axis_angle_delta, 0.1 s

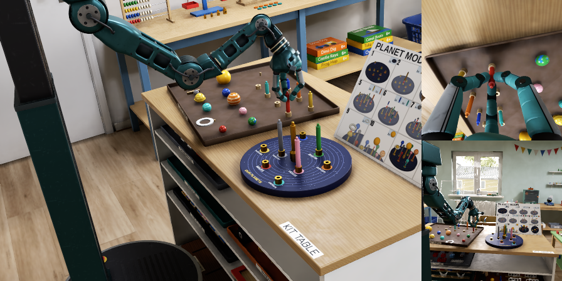R 625 -90 75, 0 0 -100, -75 66 0, 9, tips 0 -13 152, 11 6 152, -12 7 152. Base. Camera -9 -1519 755, 22 86 -46, 94 -31 -12

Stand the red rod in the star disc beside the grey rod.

position: 0.0 0.0 0.0; gripper: 0.9; thumb: 0.0 2.3 -1.4; index: -2.8 -1.6 -2.1; middle: 2.8 -1.6 -2.1
base: 0.0 0.0 0.0
